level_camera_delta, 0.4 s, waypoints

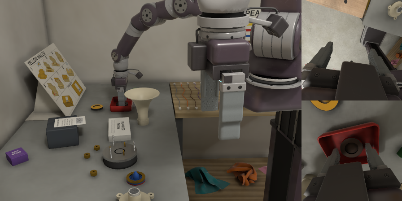R -150 549 1438, -1 100 0, 4 0 100, 68. L 98 203 457, 1 100 0, -9 0 100, 94. Base. Camera 1399, -1 36 93, 100 3 0

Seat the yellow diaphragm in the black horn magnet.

R501341499 L500500500
